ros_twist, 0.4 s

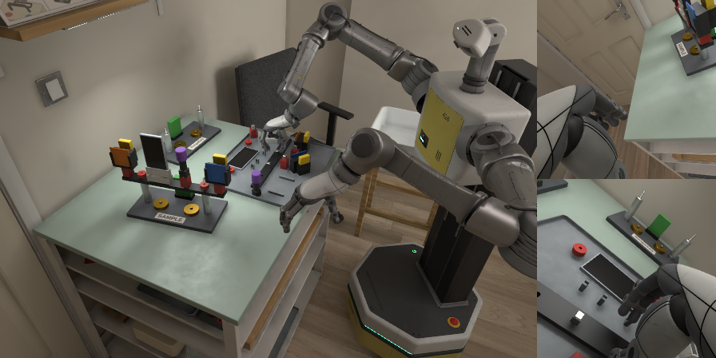R 617 -237 63, 0 0 -100, 88 -47 0, 41, tips 14 22 134, 25 79 135, 7 79 135, -11 44 71. L 604 339 233, 0 0 -100, -100 0 0, 104, tips 9 10 133, 25 -112 135, 6 -113 135, -11 -113 131. Base. Camera 785 998 872, -9 -79 -61, -99 12 0

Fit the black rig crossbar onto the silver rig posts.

right_twist: {linear: {x: 0.000, y: -0.002, z: -0.005}, angular: {x: 0.01, y: -0.01, z: -0.02}}
right_gripper: {position: 0.040}
right_thumb: {thumb_x: 0.000, thumb_y: 0.000, thumb_z: 0.000}
right_index: {index_x: 0.000, index_y: 0.000, index_z: 0.000}
right_middle: {middle_x: 0.000, middle_y: 0.000, middle_z: 0.000}
right_ring: {ring_x: 0.000, ring_y: 0.000, ring_z: 0.000}
left_twist: {linear: {x: 0.000, y: 0.001, z: 0.000}, angular: {x: 0.00, y: 0.00, z: 0.00}}
left_gripper: {position: 0.104}
left_thumb: {thumb_x: 0.000, thumb_y: 0.000, thumb_z: 0.000}
left_index: {index_x: 0.000, index_y: 0.000, index_z: 0.000}
left_middle: {middle_x: 0.000, middle_y: 0.000, middle_z: 0.000}
left_ring: {ring_x: 0.000, ring_y: 0.000, ring_z: 0.000}
cmd_vel: {linear: {x: 0.000, y: 0.000}, angular: {z: 0.000}}
